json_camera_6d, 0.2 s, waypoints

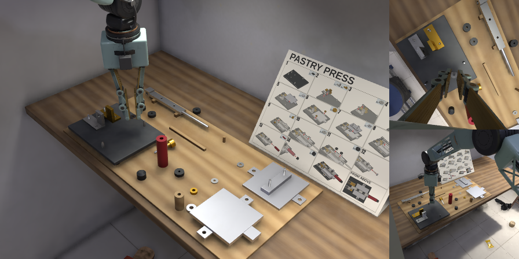R -182 -56 1298, 1 80 60, 99 -8 9, 18. Base. Camera 844, 0 -80 -60
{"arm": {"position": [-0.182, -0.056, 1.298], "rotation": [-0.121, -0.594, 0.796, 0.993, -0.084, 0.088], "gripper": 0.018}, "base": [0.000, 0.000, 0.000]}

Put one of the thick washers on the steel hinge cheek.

{"arm": {"position": [-0.238, -0.070, 1.317], "rotation": [-0.263, -0.581, 0.770, 0.965, -0.156, 0.212], "gripper": 0.011}, "base": [0.000, 0.000, 0.000]}
